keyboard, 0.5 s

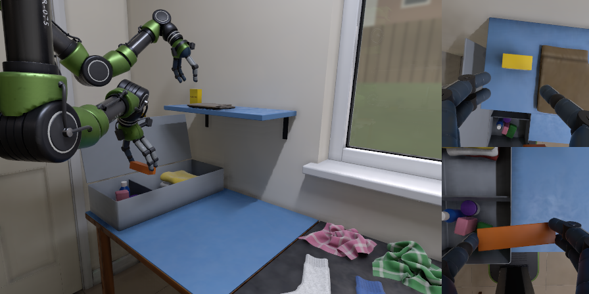R -256 251 869, 22 96 19, 80 -6 -60, 90, tips 0 -54 145, 12 50 147, -12 58 146. L -136 -27 1181, 22 94 25, 75 1 -66, 63, tips 0 41 146, 12 -39 147, -12 -39 147. Base. Camera 467, 0 22 98, 100 -1 0

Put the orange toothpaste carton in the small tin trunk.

R> a71 f42 w22 k2 j2 x15 L> d6 f4 w7 k1 j1
